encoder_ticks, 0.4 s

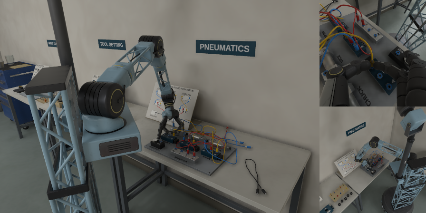R joints -52 70 3 79 -22 77 -101, 467 414 71, -12 -73 -67, -98 17 -1, 5, tips 0 -17 159, 30 94 177, 0 11 161, -30 94 177. Torso joints 662. Camera 58 -880 795, 23 90 -37, 96 -27 -6
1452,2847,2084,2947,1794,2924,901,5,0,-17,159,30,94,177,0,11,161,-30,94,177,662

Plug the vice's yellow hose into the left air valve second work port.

1451,2858,2084,2935,1794,2925,902,0,0,-1,149,30,94,177,0,-13,144,-30,94,177,662
